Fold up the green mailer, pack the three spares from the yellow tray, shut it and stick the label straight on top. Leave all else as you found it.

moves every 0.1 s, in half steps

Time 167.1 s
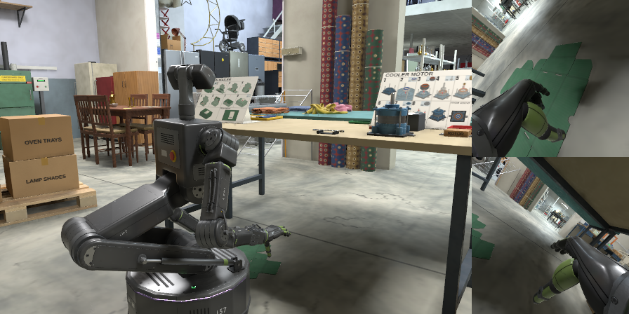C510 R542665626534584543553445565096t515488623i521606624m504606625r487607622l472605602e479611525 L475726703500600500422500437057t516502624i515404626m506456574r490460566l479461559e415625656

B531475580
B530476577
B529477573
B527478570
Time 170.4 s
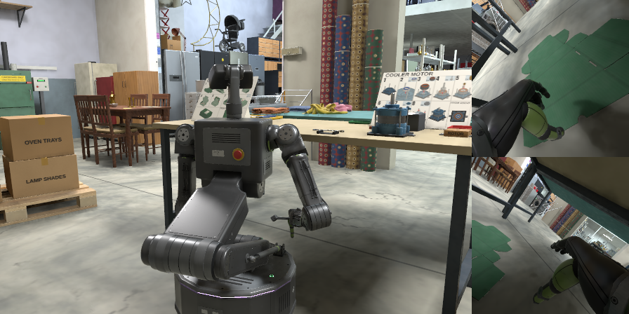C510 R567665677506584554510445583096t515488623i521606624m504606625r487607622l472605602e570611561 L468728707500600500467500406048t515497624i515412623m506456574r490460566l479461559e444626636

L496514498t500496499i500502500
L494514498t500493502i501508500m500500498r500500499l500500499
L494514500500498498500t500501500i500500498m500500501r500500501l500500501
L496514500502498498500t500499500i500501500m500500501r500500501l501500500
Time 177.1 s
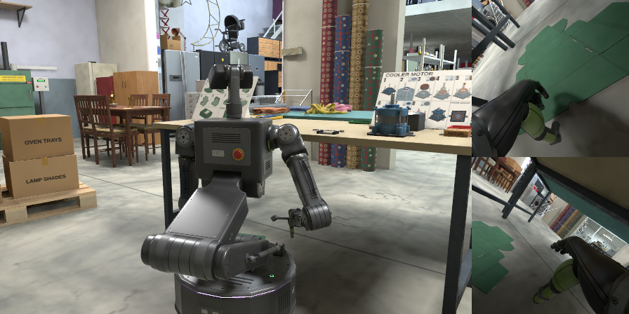C510 R567665677506584554510445583096t515488623i521606624m504606625r487607622l472605602e570611561 L469738710500600499470499405036t516488612i515417615m506456574r490460566l479461559e445626650

L488462503
L490476503t500501501
hold
L500500500
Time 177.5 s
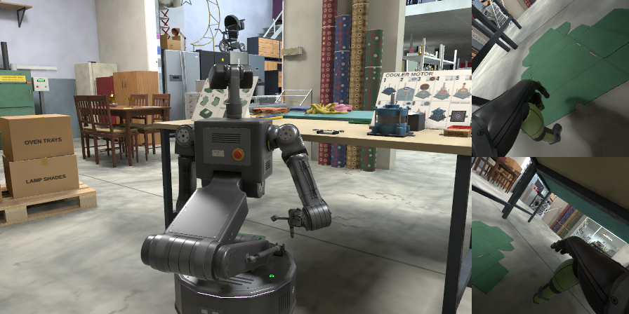C510 R567665677506584554510445583096t515488623i521606624m504606625r487607622l472605602e570611561 L467732710500600499470499405041t515492617i515414619m506456574r490460566l479461559e444626643

hold
B501501500
B505509500
B512521500
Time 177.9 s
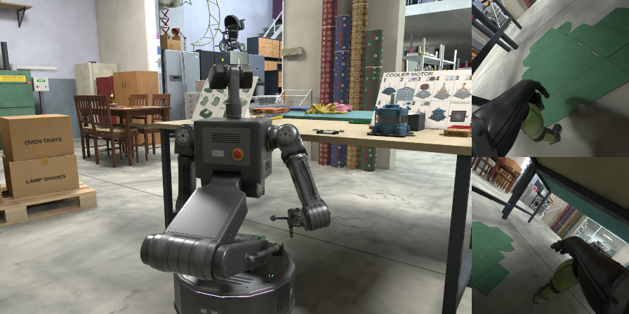C510 R565665679506584555510445583096t515488623i521606624m504606625r487607622l472605602e569611562 L465732712499600500470500405041t515492617i515414619m506456574r490460566l479461559e443626644

B517530500
B518531500
B513523500
hold
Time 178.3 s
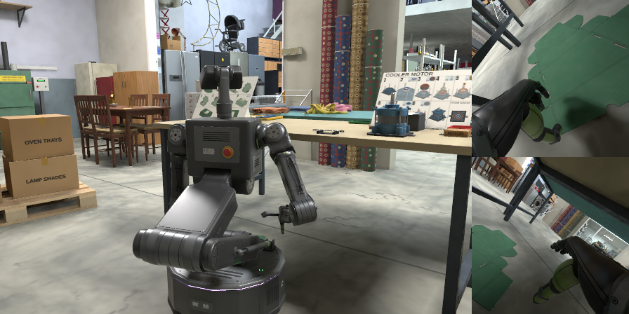C510 R556665690507584554510446583096t515488623i521606624m504606625r487607622l472605602e561611573 L457732723500600499470499405041t515492617i515414619m506456574r490460566l479461559e434626655

hold
hold
hold
hold
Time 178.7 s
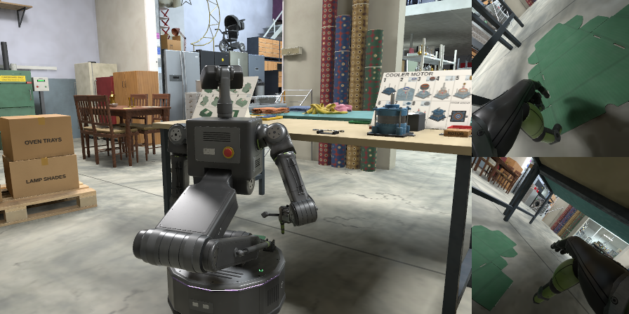C510 R557665689506584554510445583096t515488623i521606624m504606625r487607622l472605602e560611573 L457732722500600499470499405041t515492617i515414619m506456574r490460566l479461559e434626655

hold
L494506500
L486512503500502500500
L482516503
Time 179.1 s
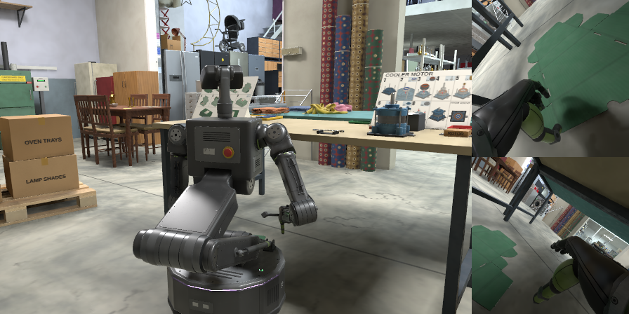C510 R557665689506584554510445583096t515488623i521606624m504606625r487607622l472605602e560611573 L455734722500600499469499405041t515492617i515414619m506456574r490460566l479461559e432626657

L480516504500502498500
L482514501
L480512504500502500500
L488508501
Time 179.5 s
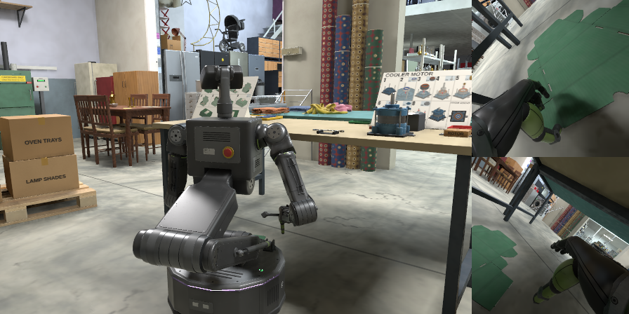C510 R557665689506584554510445583096t515488623i521606624m504606625r487607622l472605602e560611573 L451737723500600500467500405041t515492617i515414619m506456574r490460566l479461559e428625664

hold
hold
hold
L500502500t500503504i500497504
L500506502
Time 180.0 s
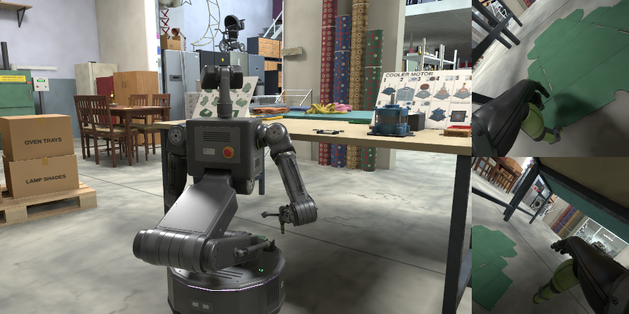C510 R557665689506584554510445583096t515488623i521606624m504606625r487607622l472605602e560611573 L451737723500600500467500405045t515494620i515412621m506456574r490460566l479461559e427625666

L498506504
L500506504
hold
hold
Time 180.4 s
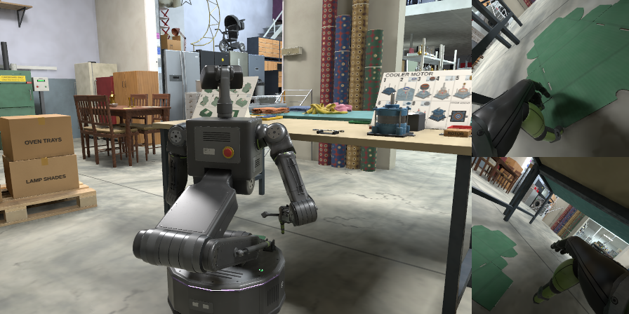C510 R557665689506584554510445583096t515488623i521606624m504606625r487607622l472605602e560611573 L451738724500600500467500405046t515495621i515411623m506456574r490460566l479461559e428624669

hold
L500500498
L500502498
L500504498
L500504500
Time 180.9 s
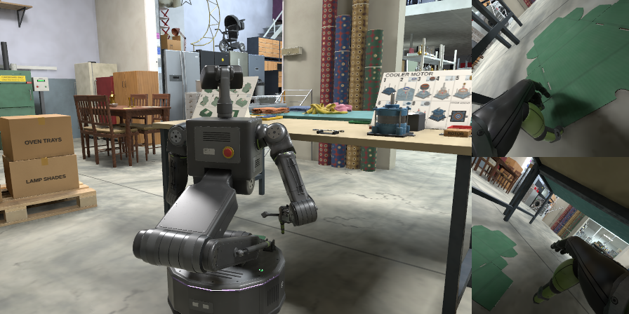C510 R557665689506584554510445583096t515488623i521606624m504606625r487607622l472605602e560611573 L451739723500600500467500405046t515495621i515412623m506456574r490460566l479461559e429624670

hold
hold
L498504496
L496504494
L495504492
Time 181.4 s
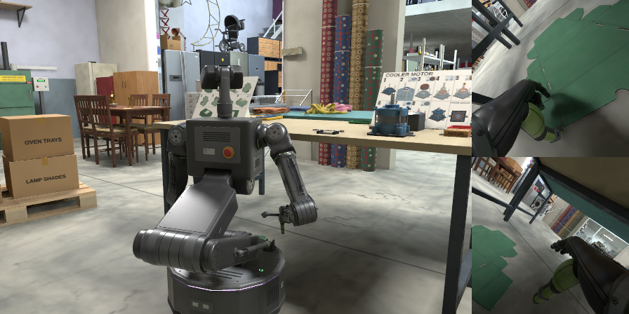C510 R557665689506584554510445583096t515488623i521606624m504606625r487607622l472605602e560611573 L451739723501600501467501405046t515495621i515411623m506456574r490460566l479461559e429624670

L495504490i500501500
L495504488
L495504488t498500500
L495504490t499500500i500504500
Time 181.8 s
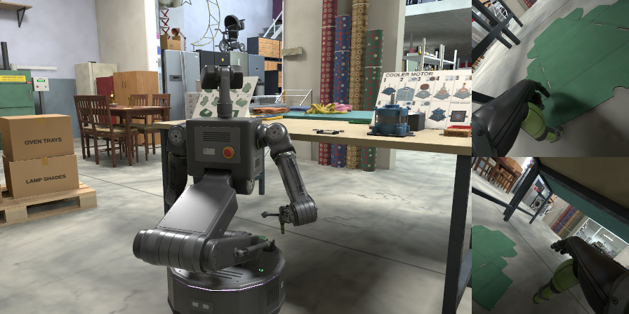C510 R557665689506584554510445583096t515488623i521606624m504606625r487607622l472605602e560611573 L450739722501600501467501405046t515494622i515409622m506456574r490460566l479461559e428624668

L497504490t500501500
hold
Li500504500
hold
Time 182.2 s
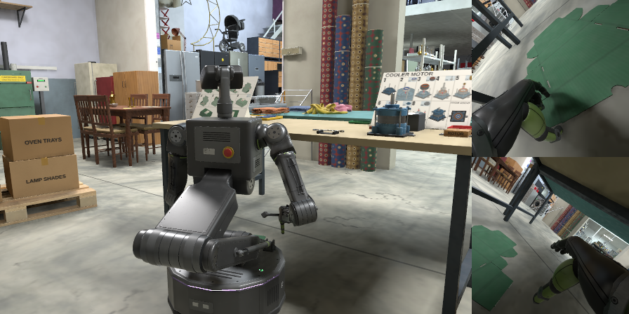C510 R557665689506584554510445583096t515488623i521606624m504606625r487607622l472605602e560611573 L450739721501600501467501405046t514494621i515410622m506456574r490460566l479461559e428624668

Li501505500
Lt499499498i500503497
L500506496t500497499i500502500
L500510500t501493499i500505501m500500498r500500498l500500499
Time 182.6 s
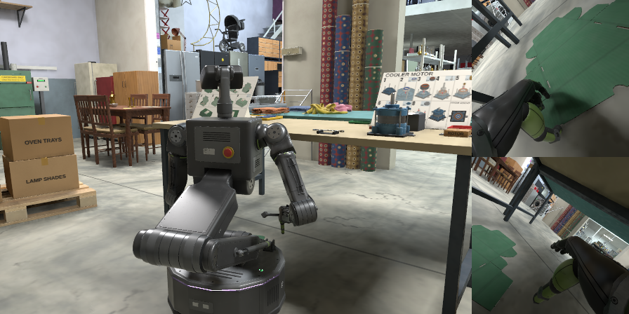C510 R557665689506584554510445583096t515488623i521606624m504606625r487607622l472605602e560611573 L450739721500600500467500405043t514493620i515415621m506456574r490460566l479461559e428624668

Lt500499498i500499499m499500500r499500500l500500501
Li500497498m500500501r500500501l500500501
Lt499498497i500496498m500500501
Lt500497498i499497499
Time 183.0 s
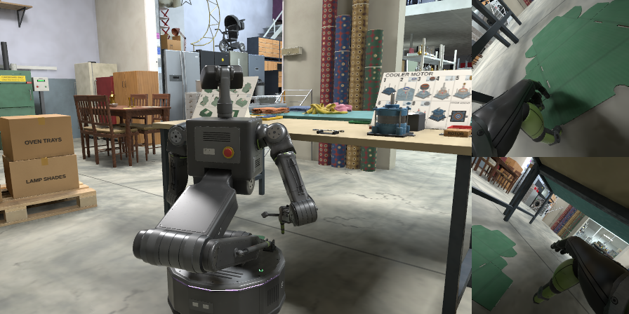C510 R557665689506584554510445583096t515488623i521606624m504606625r487607622l472605602e560611573 L450740721500600499467499405044t514494618i516415619m506456575r490460566l478461560e429624670

Lt500495496
L500506500t501492491i499499500
L500508500i500499501
Lt501496496i500499500
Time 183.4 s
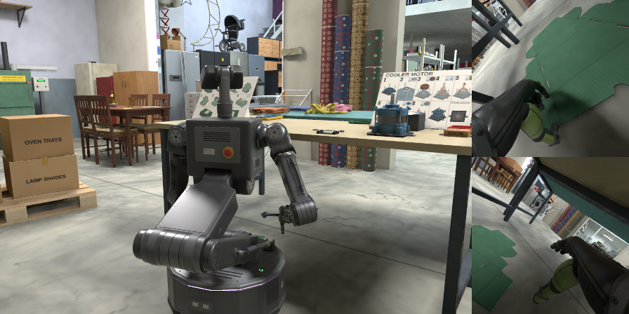C510 R557665689506584554510445583096t515488623i521606624m504606625r487607622l472605602e560611573 L450740721500600501467501406039t515490611i515415617m506456574r490460566l478461560e430624672

Lt501490502i501511499m500500498r500500498l501500498
Lt501482500i502522496m500500497r500500497
Lt502474497i503530493m500500497r500500497l501500497
Lt502472494i503528493m500500497r500500497
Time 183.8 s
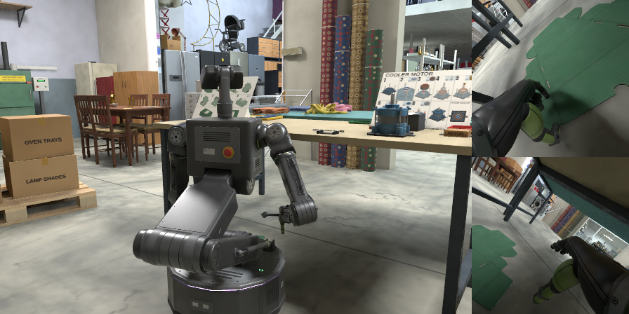C510 R557665689506584554510445583096t515488623i521606624m504606625r487607622l472605602e560611573 L450740722501600501467501406039t515490613i515416617m506456572r490460564l479461558e430624672

Lt503472493m500500497r500500497l501500497
Lm500500497r500500497
Li503528492m500500497r500500497l500500498
Lm500500497r500500497l500500498
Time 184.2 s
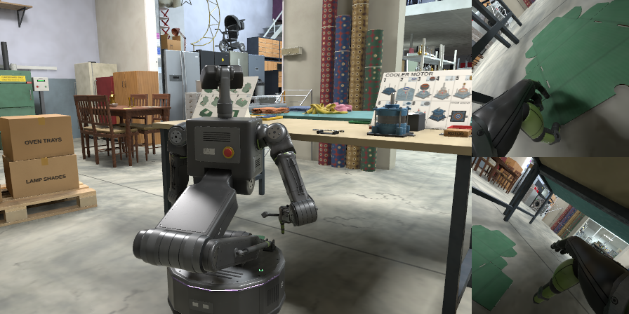C510 R557665689506584554510445583096t515488623i521606624m504606625r487607622l472605602e560611573 L450740722500600500467500406038t515489615i515416617m506456568r491460560l479461555e430624672

hold
Lm500500497r500499498l500499498
hold
L500502498
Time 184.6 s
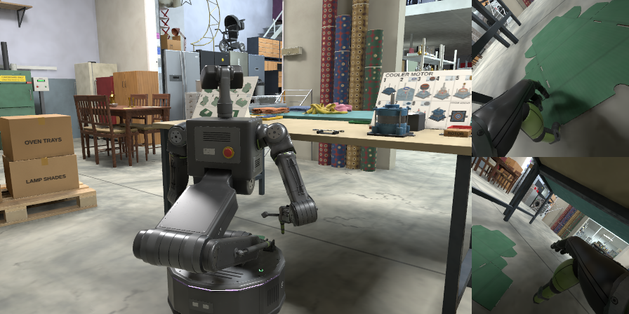C510 R557665689506584554510445583096t515488623i521606624m504606625r487607622l472605602e560611573 L450740722500600499467499406038t515489615i515416617m506456564r491460558l479460552e430624672

L500498500500500500500t502473491m500499498r499499499l500499499
L502496500498500500500
L502494502498498502500
L502490502496498502500r500498499l500499499
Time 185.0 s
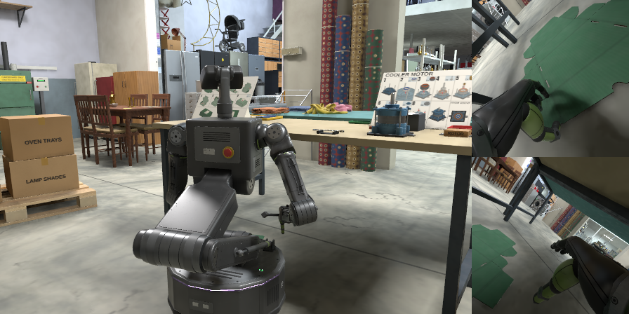C510 R557665689506584554510445583096t515488623i521606624m504606625r487607622l472605602e560611573 L450740722499600498467498406037t516487616i515414618m506455562r490459557l478459551e429624669

L500488502494500502500
L502486504494500502500
L502484504492500505500
L502480504490500505500
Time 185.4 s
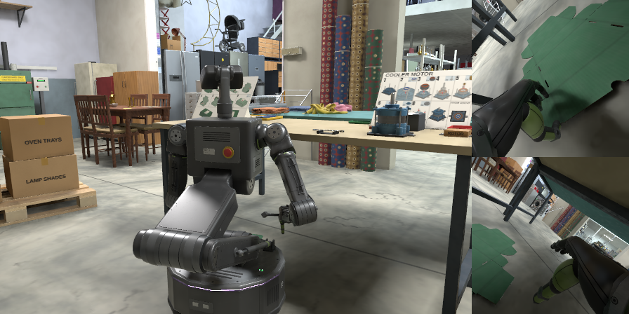C510 R557665689507584554510445583096t515488623i521606624m504606625r487607622l472605602e560611573 L451737722498600494467493406037t517486616i514414618m506455562r490457556l478458551e429625663

L498480502490498507500e528506470
L496488500t499476491e525504480
Le512502493
hold
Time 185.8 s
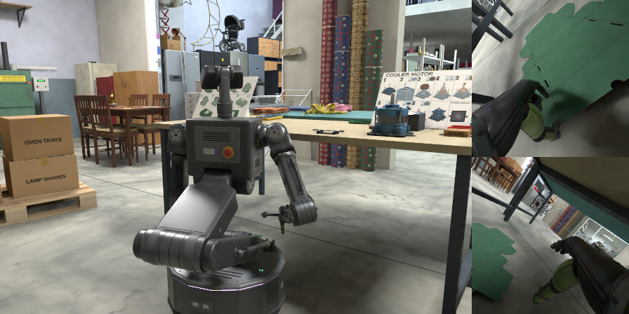C510 R557665689506584554510445583096t515488623i521606624m504606625r487607622l472605602e560611573 L450734722494599489467487406036t517486616i514414617m506455562r490457556l478458551e433626659

L500500500498500500500
hold
hold
L502494502496500502500t498476490i505531491
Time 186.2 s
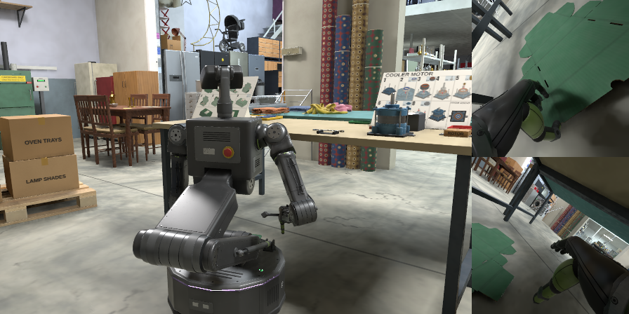C510 R557665689506584554510445583096t515488623i521606624m504606625r487607622l472605602e560611573 L450734722494599488467487406036t517486616i514414617m506455562r490457556l478458551e433626659

L502486504494500504500
L502478502494500504500
L502472500494502504500
L504466502494502504500
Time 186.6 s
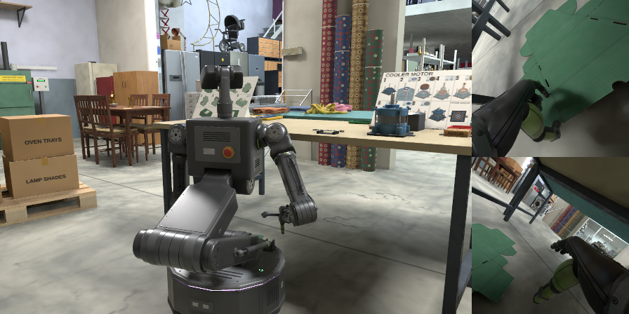C510 R557665689506584554510445583096t515488623i521606624m504606625r487607622l472605602e560611573 L450730722491598484468482407036t517486616i516413618m506455562r490457556l478458551e435626655

L506462504494500504500
L506460502494500506500e496500478
L508460501494502506500e485500485
L506460504494500506500e481498489
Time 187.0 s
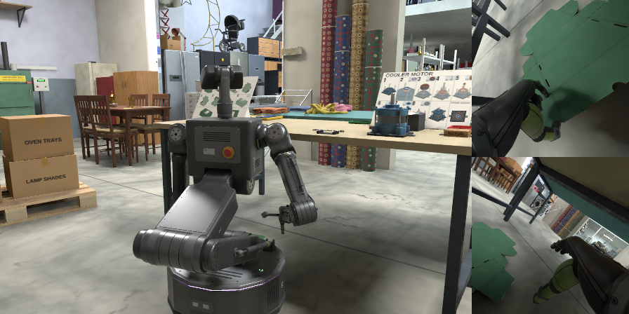C510 R557665689506584554510445583096t515488623i521606624m504606625r487607622l472605602e560611573 L451721722487597480468477408036t517486616i516413618m506455562r490457556l478458551e435626651

L508462503494500504500e481498493
L508466503494500504500e480498500
L508468503494500504500t497477491e478498502
L506472504e480498504
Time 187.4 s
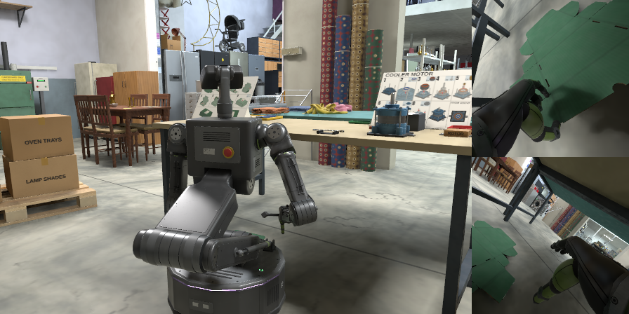C510 R557665689506584554510445583096t515488623i521606624m504606625r487607622l472605602e560611573 L453713723483596477470473409036t516486616i516413618m506455562r490457556l478458551e431626650

L506480502496502502500e486498503
L504488500e492500503
hold
hold
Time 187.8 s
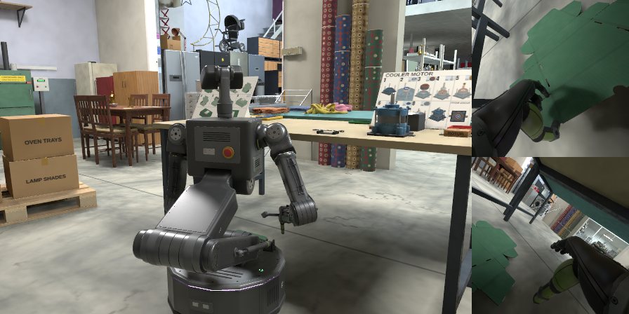C510 R557665689506584554510445583096t515488623i521606624m504606625r487607622l472605602e560611573 L453710723482595476470471409036t515486616i516413618m506455562r490457556l478458551e429625651

hold
L502494502
L504486502502500500500e486498499
L506476504500500502500e476496506
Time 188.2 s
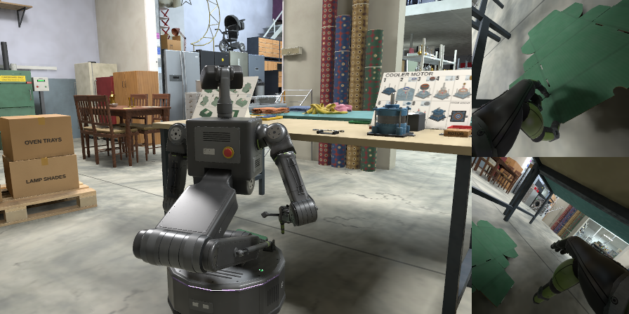C510 R557665689506584554510445583096t515488623i521606624m504606625r487607622l472605602e561611573 L454708724482596477470472409036t514486616i516413618m506455562r490457556l478458551e428625650

L508470503496502504500t500477491e475496512
L512464505494500504500e477496518
L512460505494500504500e478496522
L515456507492500507500e482496525
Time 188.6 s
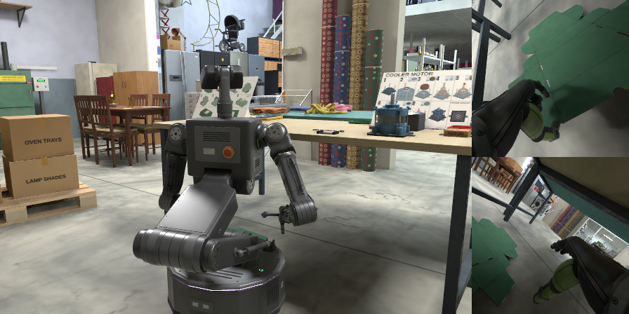C510 R557665689507584554510445583096t515488623i521606624m504606625r487607622l472605602e560611573 L456700725478594474471468410036t515486616i516413618m506455562r490457556l478458551e423624654

L515456507492500507500e494500523
L515458509494500504500e503502518
L515460509494500504500e507502517
L515466507494500504500e502498522
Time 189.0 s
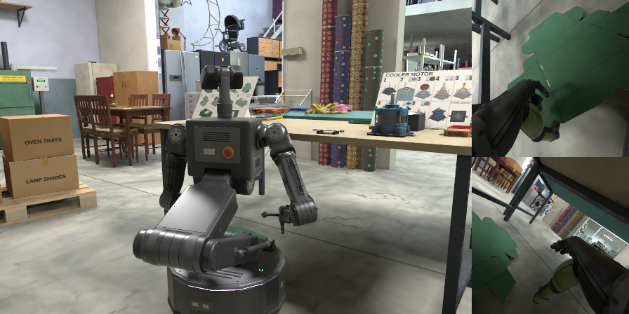C510 R557665689506584554510445583096t515488623i521606624m504606625r487607622l472605602e561611573 L459691727474592470473463411036t515486616i516413618m506455562r490457556l478458551e423625658

L512472505494500504500e500498520
L508480505
L506484504498500502500
L504490502
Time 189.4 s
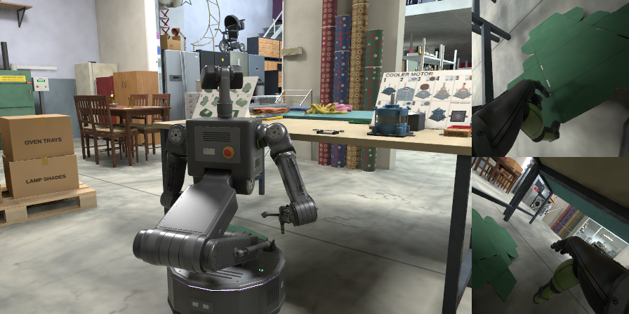C510 R557665689506584554510445583096t515488623i521606624m504606625r487607622l472605602e560611573 L461687727472591468474461412036t515486616i516413618m506455562r490457556l478458551e423624662

hold
hold
Rt500506501i500495501m500493500r500494500l500496502 L504494502t501477491
Rt500512501i500488501m500487500r500488500l500491505 L506486504498500502500
Rt500514501i500486501m500487500r500488500 L510478505498500504500
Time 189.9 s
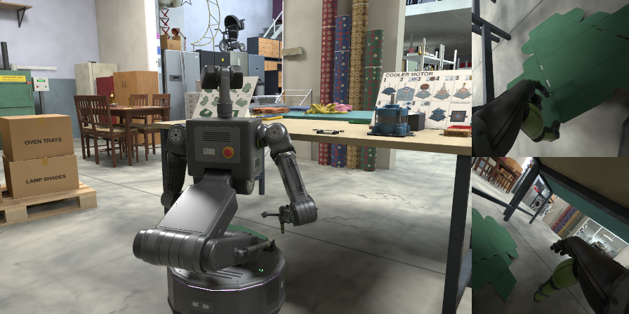C510 R557665689506584554510445583092t515492624i521599625m504599625r487600622l472600604e560611573 L462685728472590467474460412036t515486616i516413618m506455562r490457556l478458551e424625662

R496500502t500511501i500488500m500487500r500488500l500494503 L515470507496500504500
R472502506503504508500i500488500m500488500r500488500l500490503 L519462511494500506500e508498531
R449506510505510514500i500496500m500495500r500490500l500489502 L521460512495500508500e503494544
R439506511505512516500t500502498i500495500m500495500r500495500 L523458512495500508500e511494543
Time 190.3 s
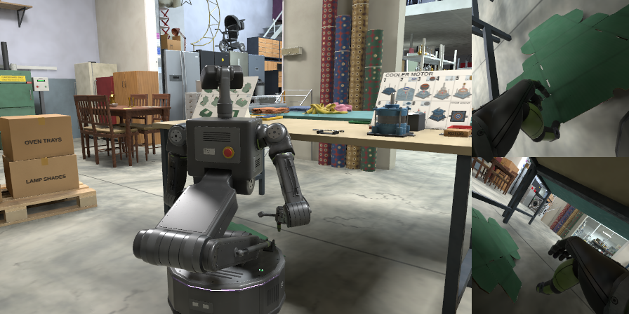C510 R551665690504583556516444582066t515504625i521584625m504585625r487585622l472587609e551613573 L465678730467588465476456413036t515486616i516413618m506455562r490457556l478458551e426624669

R437508511503512516500t500507499r500498500e410512509 L525456512492498507500e523496538
R437508513505512516500t500503500i500496500r500499500e447508512 L527456514492500507500e521492542
R437506515505512516500t501517499i500489499m500494499e487508515 L525458514495500508500e516488549
R437506515505512516500t500505500i500497500m500499500e512512519 L523464512495500508500e517488543
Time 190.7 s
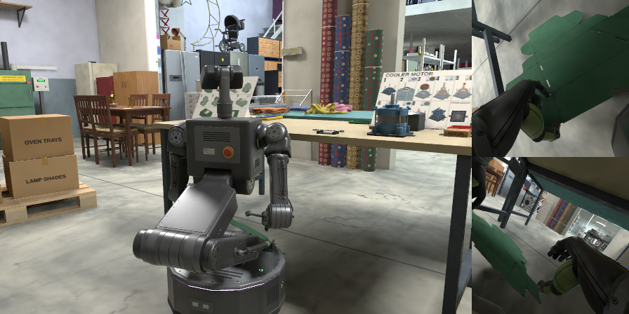C510 R537667693499581559530444577053t516512625i521579625m504580625r487583622l472585609e539615576 L471668732463584461479452415036t516486616i516413618m506455562r490457556l478458551e430622678

R439508513505510516500t500517498i500494500m500497500e516514523 L521468510494500506500
R443508510505510516500t499494500i501506500m500503501e506512524 L519474509496500504500
R462506505503506510500e499508516 L515480507496500504500e510492523
R486502503500502504500i500506500 L508488505e501494518
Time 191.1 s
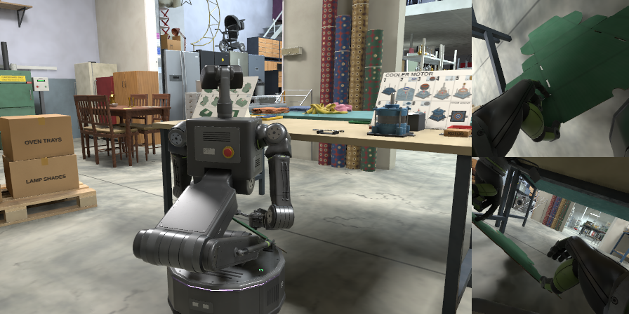C510 R525668695496578562541445573051t515515624i521580625m504581625r487583622l472585609e540618581 L475662734459581459481448417036t516486616i516413618m506455562r490457556l478458551e434620684

hold
R500498500t500499500
hold
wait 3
R502502500
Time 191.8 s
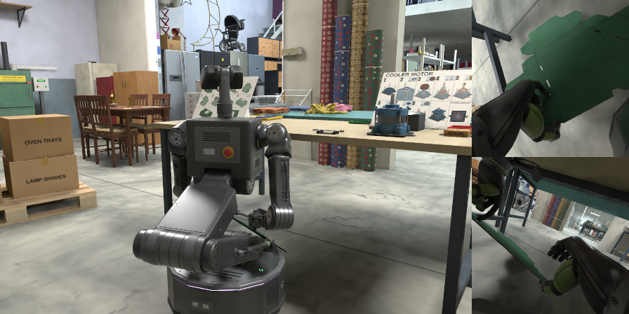C510 R525668695495579562541445573056t515512624i521582625m504582625r487583622l472585609e540618580 L475662734459581458481448417036t516486616i516413618m506455562r490457556l478458551e434620685

hold
R500500500
hold
hold
R483502509502504502500e499506514
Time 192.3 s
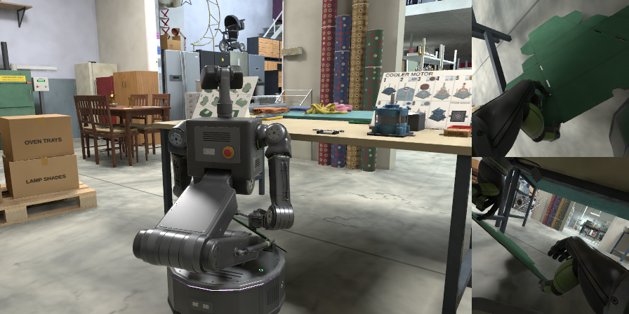C510 R525668695496578562542445572056t515512624i521582625m504582625r487583622l472585609e540618580 L475662734459581458481448417036t516486616i516413618m506455562r490457556l478458551e434620685

R467504517504508506500e498514530
R461506519505510508500e495516537
R459506519502510506500e491514537
R461506519502510506500
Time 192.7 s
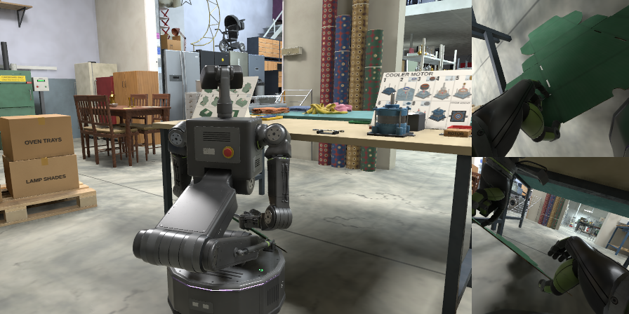C510 R517669699497576564549445568056t515512624i521582625m504582625r487583622l472585609e539621588 L475662734459581458481448417036t516486616i516413618m506455562r490457556l478458551e434620685

R461506519504510506500 L500500500
R461506519504510506500
R463506517502510506500
R477504512502506504500
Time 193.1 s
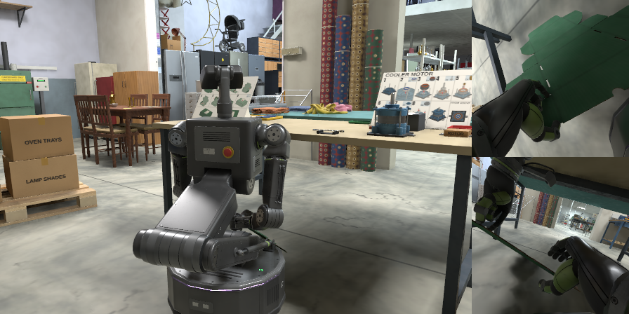C510 R508671703499574567557445562056t515512624i521582625m504582625r487583622l472585609e532622594 L475662734459581458481448417036t516486616i516413618m506455562r490457556l478458551e434620685

R492500505
hold
hold
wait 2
R503508512504502500500t500511500i500489500m500490500r500489500l500493500
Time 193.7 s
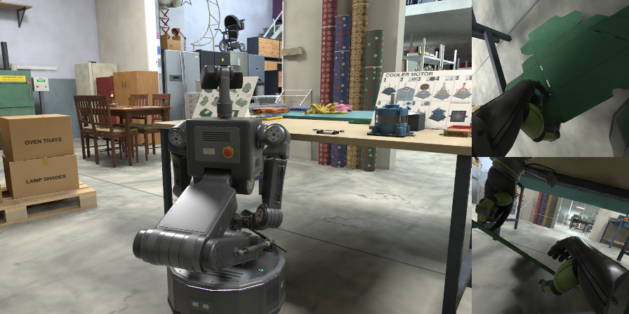C510 R507671703499574568557445561056t515512624i521582625m504582625r487583622l472585609e531622595 L475662734459581458481448417036t516486616i516413618m506455562r490457556l478458551e434620685

R504514526508504497500t501511499i500495499m500497499r500494500
R504516532510504495500t500503500i500497500m500496500
R504516530510504493500t500503500i500497500m500496500r500496500l501495500
R504516530510506495500t501513497i500491499m500495499r500496500e502508552
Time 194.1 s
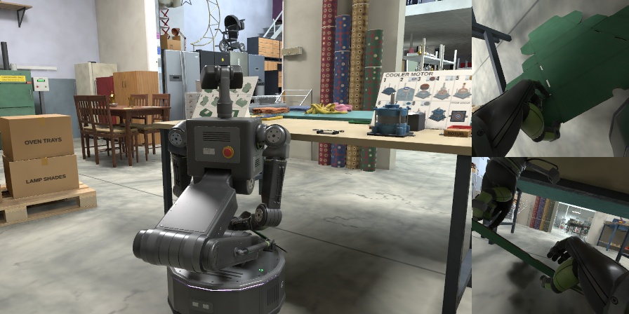C510 R508674709503569573556439556041t515520624i521575625m504575625r487575622l472577609e531624604 L475662734459581458481448417036t516486616i516413618m506455562r490457556l478458551e434620685

R504516532510506495500t500503500i500496500m500496500e506508558
R504518532510506495500t501509498i500495499m500496499e507506562
R504516528508504495500t501519495i500490498m500493499e502502558
R503508518504502496500t499495501i500502500m499501500e501500536
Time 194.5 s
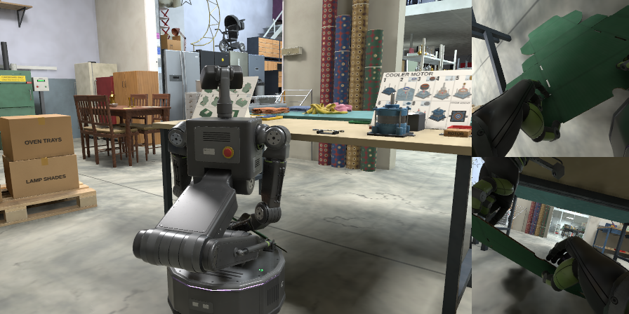C510 R509678716508563577556433548019t516534622i521566624m505568624r487572622l473574609e532626617 L475662734459581458481448417036t516486616i516413618m506455562r490457556l478458551e434620685

hold
R500500500500500500500t499485503i500507502m500504501
hold
hold
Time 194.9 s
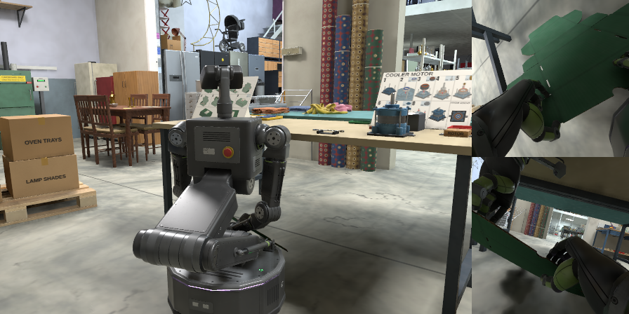C510 R509678717509562578556432548034t515523624i521571625m504572625r487572622l473574609e532626618 L475662734459581458481448417036t516486616i516413618m506455562r490457556l478458551e434620685

Rt500505500i500494500m500496500r500495500l500495500
hold
Ri500494500m500495500r500495500l500495500
Rt500504500i500494500m500495500r500495500l500496500
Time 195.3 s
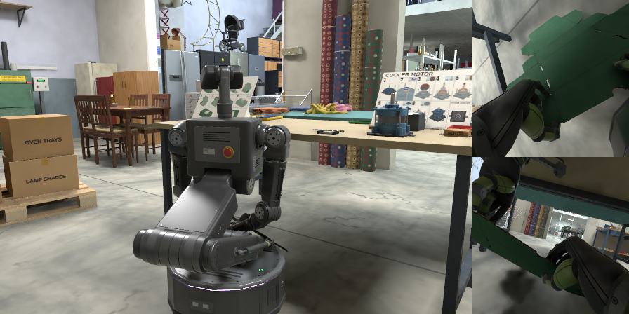C510 R509678717509562578556432548024t515527624i521565626m504567625r487567622l473569609e532626618 L475662734459581458481448417036t516486616i516413618m506455562r490457556l478458551e434620685

Ri500494500m500495500r500495500l500496500
Rt500503500i500494500m500495500r500495500l500496500
Rt500504500i500494500m500495500r500495500l500496500
Rt500504500i500494500m500495500r500495500l500496500
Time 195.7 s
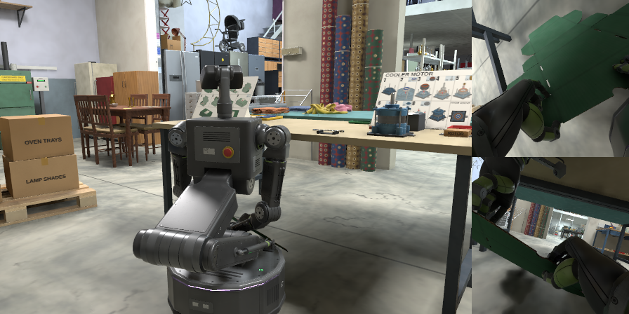C510 R509678717509562578556432548012t515532624i521557626m504560625r487560622l473563609e532626618 L475662734459581458481448417036t516486616i516413618m506455562r490457556l478458551e434620685

Rt500504500i500493499m500495500r500495500l500496500
Rt500504500i500494499m500495500r500495500l500496500
Rt500504500m500495500r500494500l500496500
Rt500504500i500498500m500495500r500495500l500496500
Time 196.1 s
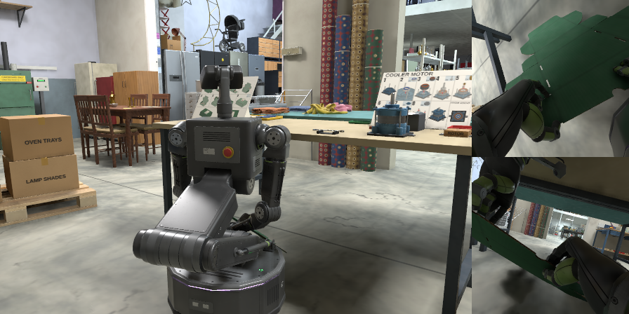C510 R509678717509562578556432548003t515535624i521552625m504555625r487554622l472559609e532626618 L475662734459581458481448417036t516486616i516413618m506455562r490457556l478458551e434620685

Rt500505498i500497499m500499499r500494500l500492500
Rt502518493i499490496m500497498l500492500
Rt504530486i498483492m500494496r501495498
Rt504533483i498481490m500493496r501493497
